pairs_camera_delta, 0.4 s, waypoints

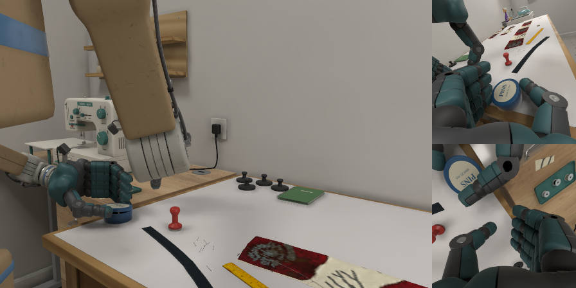R -174 86 996, -5 91 40, -26 -40 88, 33, tips 0 -31 180, 43 28 183, 14 28 183, -14 28 183, -43 28 183. L -261 141 909, 94 28 -21, -31 42 -85, 63, tips 0 49 180, 43 -40 184, 14 -39 184, -14 -39 184, -43 -40 184. Camera 1098, 1 -99 -16

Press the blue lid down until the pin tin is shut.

R: position x=+0 y=+0 z=+0 grip=+1 thumb thumb_x=+0 thumb_y=-1 thumb_z=-1 index index_x=+0 index_y=+0 index_z=+0 middle middle_x=+0 middle_y=+0 middle_z=+0 ring ring_x=+0 ring_y=+0 ring_z=+0 little little_x=+0 little_y=+0 little_z=+0 | L: position x=+0 y=+7 z=+0 rotation rx=+7.1 ry=+1.3 rz=-2.1 grip=-15 thumb thumb_x=+0 thumb_y=-7 thumb_z=-1 index index_x=+0 index_y=+3 index_z=-1 middle middle_x=+0 middle_y=+3 middle_z=-1 ring ring_x=+0 ring_y=+3 ring_z=-1 little little_x=+0 little_y=+3 little_z=-1
